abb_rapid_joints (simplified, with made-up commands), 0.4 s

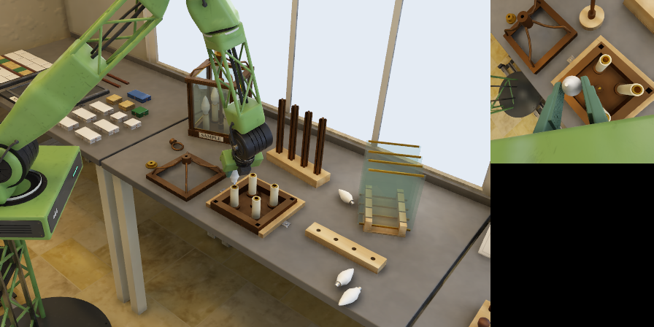R joints -1 41 125 56 41 -160, 662 139 131, -18 54 -82, 95 32 0, 31. Torso joints 678. Base. Camera 668 -1189 1029, 2 84 -54, 100 -1 2
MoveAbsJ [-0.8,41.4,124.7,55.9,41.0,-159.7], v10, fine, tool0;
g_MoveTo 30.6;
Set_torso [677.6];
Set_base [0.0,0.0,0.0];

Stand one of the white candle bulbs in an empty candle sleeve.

MoveAbsJ [-0.9,42.3,124.7,56.8,40.5,-160.9], v30, fine, tool0;
g_MoveTo 27.5;
Set_base [-0.1,0.1,0.0];
